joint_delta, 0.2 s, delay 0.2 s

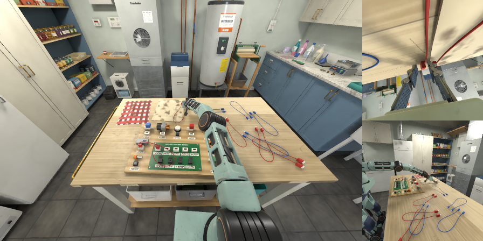R joints -2 85 29 34 -74 15 49, 933 152 26, 81 10 -58, -12 99 1, 33. Torso joints 416. Base. Camera 3 140 678, 73 5 -68, 6 -100 0

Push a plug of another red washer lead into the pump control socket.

R499500498501499499503467 B500500500
